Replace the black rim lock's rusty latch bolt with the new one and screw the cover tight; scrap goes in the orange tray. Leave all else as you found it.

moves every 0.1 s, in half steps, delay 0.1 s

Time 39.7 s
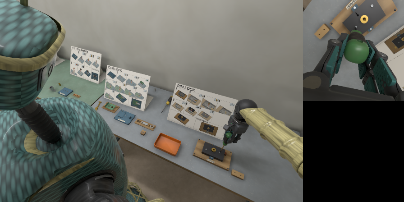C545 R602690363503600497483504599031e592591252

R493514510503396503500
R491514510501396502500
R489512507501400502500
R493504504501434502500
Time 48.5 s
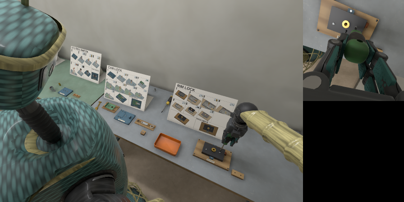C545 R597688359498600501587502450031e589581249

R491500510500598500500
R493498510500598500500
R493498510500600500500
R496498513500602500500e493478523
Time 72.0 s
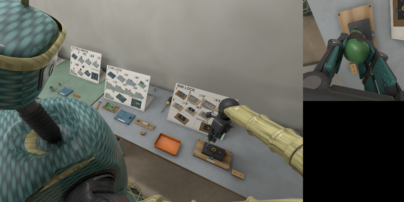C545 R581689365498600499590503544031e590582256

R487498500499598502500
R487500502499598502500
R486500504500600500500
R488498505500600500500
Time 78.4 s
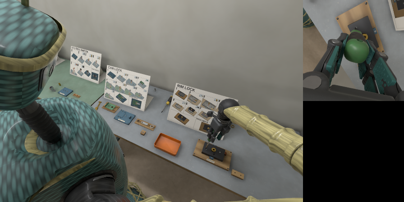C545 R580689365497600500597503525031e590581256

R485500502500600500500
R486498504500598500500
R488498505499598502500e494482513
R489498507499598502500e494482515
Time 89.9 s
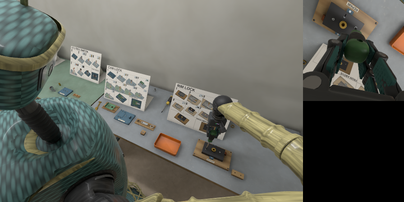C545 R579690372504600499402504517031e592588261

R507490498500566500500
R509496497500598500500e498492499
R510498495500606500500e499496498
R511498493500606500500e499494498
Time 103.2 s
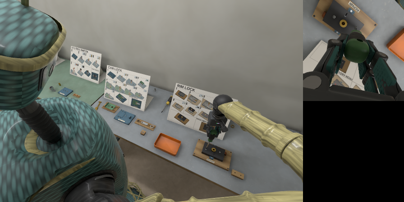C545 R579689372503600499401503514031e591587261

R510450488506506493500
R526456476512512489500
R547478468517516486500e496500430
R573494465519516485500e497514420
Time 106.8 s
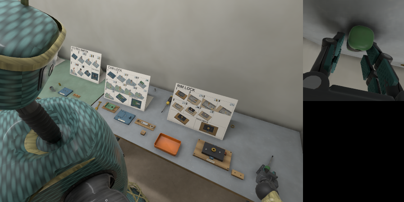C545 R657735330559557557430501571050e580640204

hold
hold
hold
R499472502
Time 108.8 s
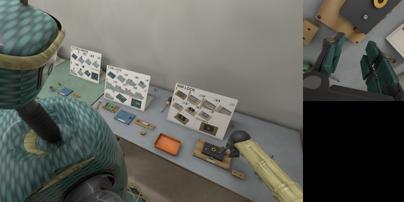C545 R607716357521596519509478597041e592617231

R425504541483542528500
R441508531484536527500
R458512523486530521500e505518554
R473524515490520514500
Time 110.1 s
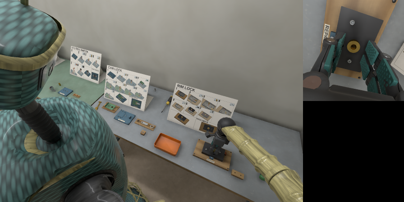C545 R591725366500600500547500588041e595622255

R498514499
hold
hold
R500498500500500500474
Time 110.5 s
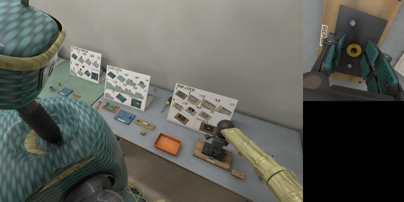C545 R591729366500600500547500588042e595624255

hold
R499500502
hold
hold
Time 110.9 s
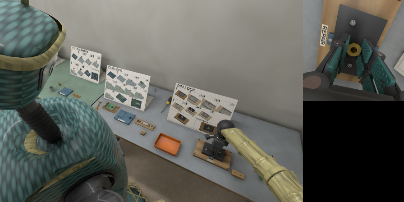C545 R591729366500600500547500588024e595624255

R500494500
R500488500
R499488502
R498492501
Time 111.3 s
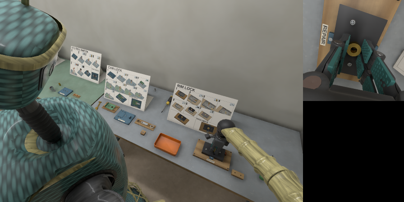C545 R591728366500600500547500588024e595623255

R498494499
R500494500
hold
hold
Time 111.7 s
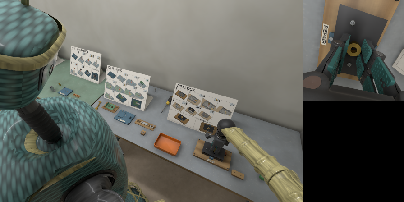C545 R591727366500600500547500588024e595622255

hold
R501480498500494500500
R505466491500484500500
R518468476500468500500
R531484459500454500500e497494455
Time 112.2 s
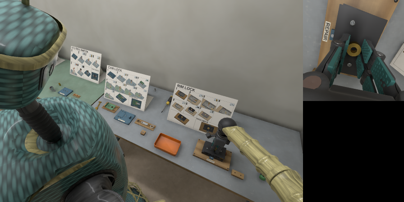C545 R591723365500600500543500591024e595620254

R549494439500444500500
R562498423500440500500
R569500414501442498500
R565502413501446498500
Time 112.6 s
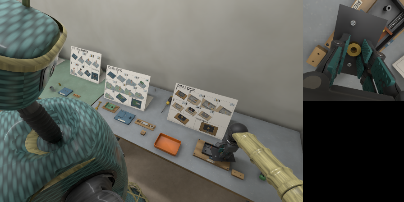C545 R601721352500600500504500600024e594618241

R561508420498444499500e486502433
R553512432498442499500e486510448
R536518454500452500500e491506466
R521520473501464498500e496506486
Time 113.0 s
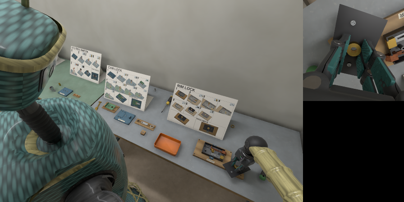C545 R615723335500600500463500593024e591619227

R507512490499480498500
R502500499
hold
hold
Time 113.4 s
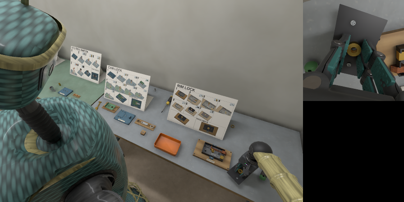C545 R618726331500600500447501585024e590620225

R499520502
R499538502
R498538501
R498524501
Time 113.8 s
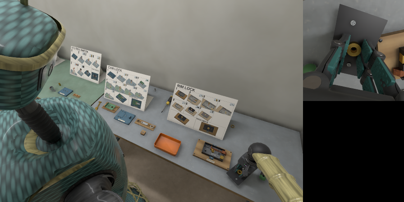C545 R618731331500600499447501585024e590621226

R498510499
R500502500500500500518
hold
hold
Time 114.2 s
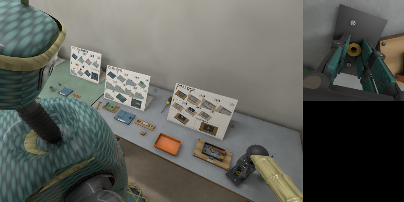C545 R618734331500600500447501585024e591623227

hold
hold
hold
R497472503500504500495
R496444507500510500500
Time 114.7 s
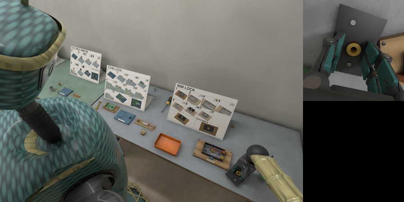C545 R618734331500600500447501585042e591623227

R493430523500528500500
R488436540500550500500e505482518
R487460567500572500500e512494545
R483488585499584502500e517502570
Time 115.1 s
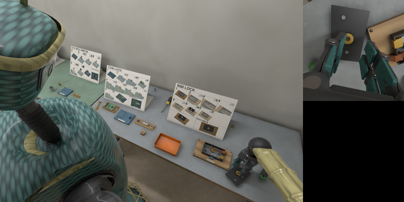C545 R616721336501600500467500594037e591618228

R482500591499586502500e517504582
R480502588500582500500e514506579
R484512568502564501500
R489526543502542501500
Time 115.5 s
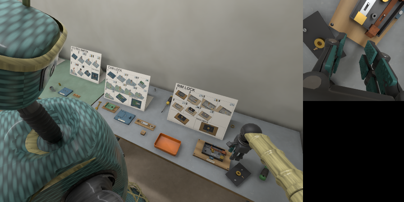C545 R613720355500600499528501596037e594618244

R494522519500522500500
R498508508500508500500
R500500500
hold
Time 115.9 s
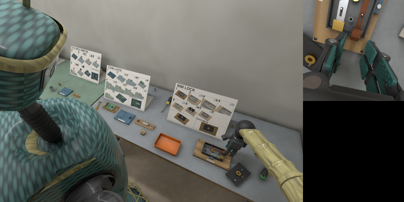C545 R612724361500600500547501588037e595620251

hold
hold
hold
R502500501
hold
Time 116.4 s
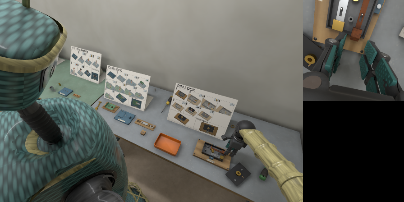C545 R612724360500600500547500588037e595620250

hold
R503516497
R508534494
R508538494
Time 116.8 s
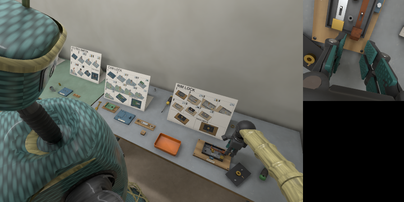C545 R612725360500600500547500588037e595621250

R505530497
R502522499501500498500
R500518500
R498512501
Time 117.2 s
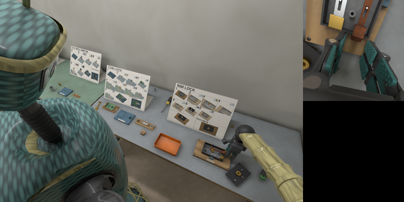C545 R614732359500600500547500588037e595624251

hold
hold
R500498500500500500473
hold
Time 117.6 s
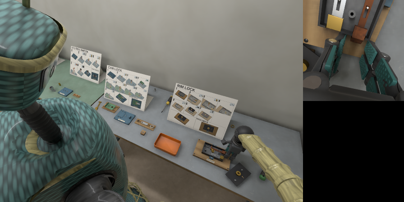C545 R614734359500600500547500588037e595625252

hold
hold
hold
hold
R498484499
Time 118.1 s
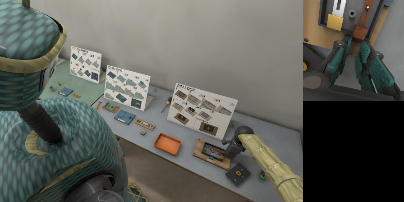C545 R614734359500600500547500588019e595625252

R498468501e499494489
R493458502e500490487
R482460503e500478494
R462464508e501478498
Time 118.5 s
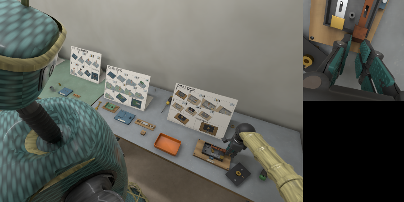C545 R613727359500600500547500588019e595623250

R440468513e501482498
R414482516e501492504
R396486521e501494517
R384494524e502498530
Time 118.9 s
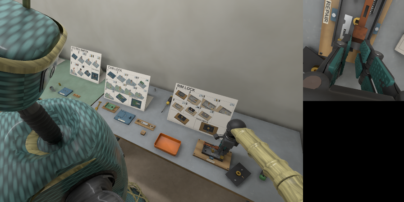C545 R598722362501600500547499588019e595620250

R380500525e502500536
R378500526e502502544
R378500525e500506548
R378498525
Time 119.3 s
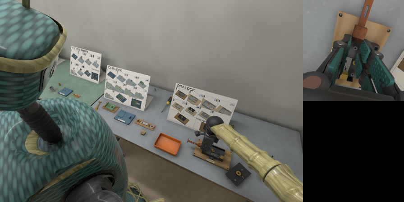C545 R572722368501600500547499588019e595619257

R380500525
R380502525499502502500
R382502524e492520569
R393504523e493524565
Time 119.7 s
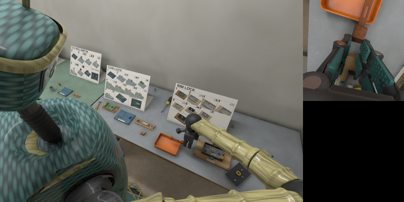C545 R546722374501600500548499588019e595620271

R411508518e491520560
R438520511e491526543
R464522510
R482520503
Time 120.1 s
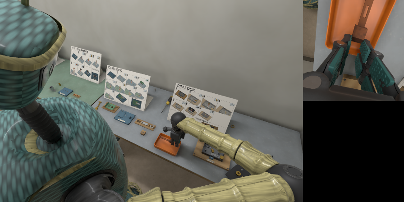C545 R530724377501600500548499588019e593624283

R496506501
hold
hold
R499526498500504500500
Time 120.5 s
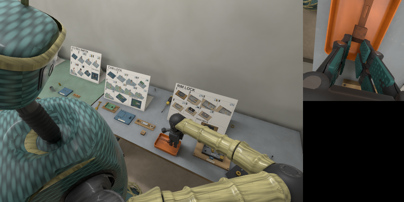C545 R528726377500600500548499588019e593627285

R499550496500506500500
R499554496500504500500
R501540498
R500520500
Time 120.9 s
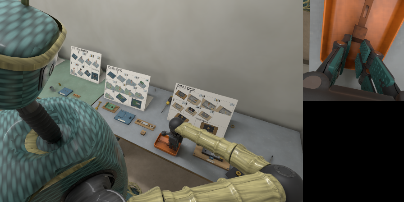C545 R528736377500600500551500586019e592631286

R498506499500500500515
R498500499500500500514
R500500500
hold
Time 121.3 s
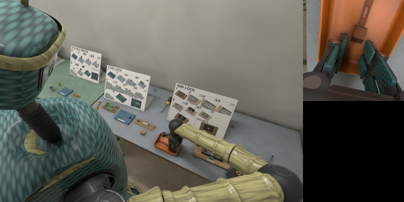C545 R528737377501600500551500586033e592633286

hold
hold
R500472500e502492492
R500448500500502500505
R501440502500516500500
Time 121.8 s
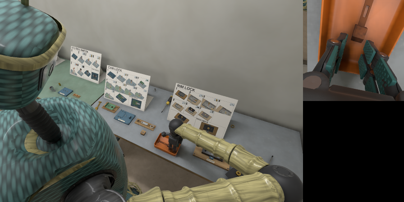C545 R528735377500600500551500586033e592632286

R504446507500534500500
R508454515500556500500
R514466517499576502500e499502496
R515474519499588502500e499512496
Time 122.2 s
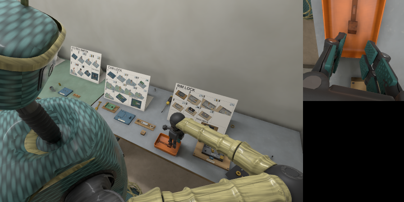C545 R529724378501600501570499571038e593627284

R515480519500594500500e498516499
R517484522498596499500e500514500
R521486527500596500500e496516505
R526490533500596500500e498512506
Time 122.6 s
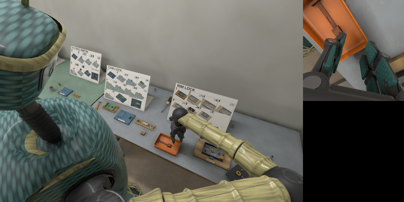C545 R533719382500600500599500510038e593629283

R529492538500596500500e497514512
R533494543500596500500e495518515
R536494548501594498500e494516519
R538496549501592498500e493516523
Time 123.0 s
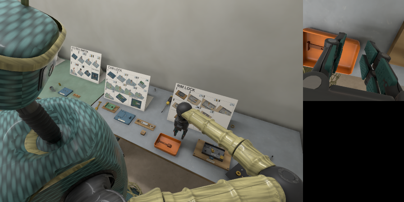C545 R540717390500600500581500442038e592633285

R536498546500586500500e494514521
R529500536500568500500e495512517
R519500527501546498500
R509500513501524498500
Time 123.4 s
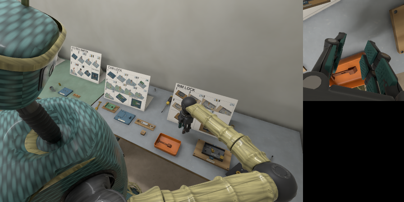C545 R547717400499600499532500405038e591636290

hold
R500498500
hold
hold
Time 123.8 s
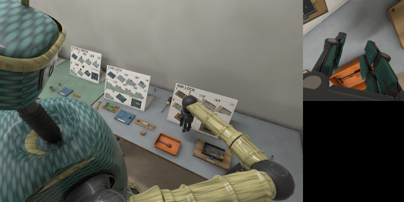C545 R548716401500600500522500402038e590636291

B500500504
B500500512
B500500521
B500500529
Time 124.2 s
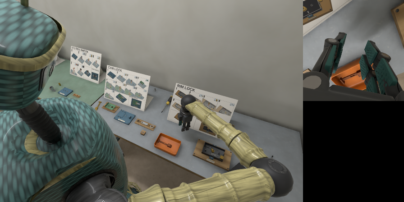C545 R546716404500600500524500403038e591636294

R497500503 B500500538
B500500546
B500500552
B500500559
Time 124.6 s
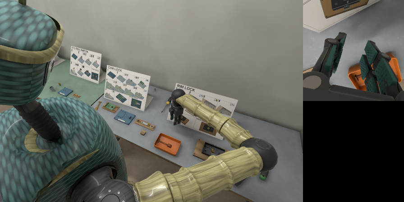C545 R532716419500600500536500407038e590636313

R498500501 B500500565
B500500571
B500500575
B500500578
